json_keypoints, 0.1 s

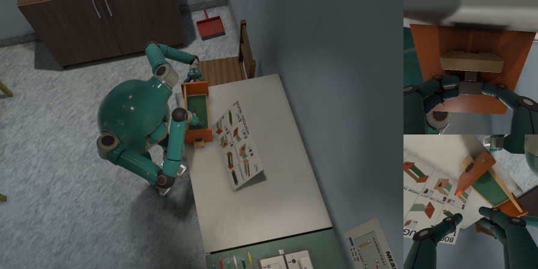R 298 160 289, -1 46 -89, -100 0 1, 29, tips 0 -24 145, 12 22 146, -12 23 147. L 76 395 85, 66 -74 11, 75 66 -1, 34, tips 0 25 130, 12 -26 130, -12 -26 131. Base. Camera 885 -412 1827, -30 30 -90, 79 62 -6
{"right": {"points": [298.3, 105.1, 395.8, 322.4, 160.4, 289.2, 273.0, 160.4, 289.5], "thumb": [0.0, -23.7, 144.9], "index": [11.5, 22.4, 146.2], "middle": [-11.5, 23.1, 146.9]}, "left": {"points": [-3.3, 484.2, 72.3, 96.2, 413.1, 85.2, 55.7, 377.1, 85.6], "thumb": [0.0, 25.1, 129.6], "index": [11.5, -26.2, 130.1], "middle": [-11.5, -26.2, 130.7]}, "base": [0.0, 0.0, 0.000]}

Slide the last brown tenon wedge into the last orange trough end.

{"right": {"points": [298.3, 105.1, 395.8, 322.3, 160.4, 289.2, 273.2, 160.4, 289.5], "thumb": [0.0, -23.8, 144.9], "index": [11.5, 22.5, 146.1], "middle": [-11.5, 23.0, 147.0]}, "left": {"points": [-3.3, 484.2, 69.4, 90.7, 408.1, 82.3, 61.3, 382.0, 82.6], "thumb": [0.0, 10.8, 122.3], "index": [11.5, -14.9, 126.4], "middle": [-11.5, -14.7, 126.5]}, "base": [0.1, -0.1, 0.000]}
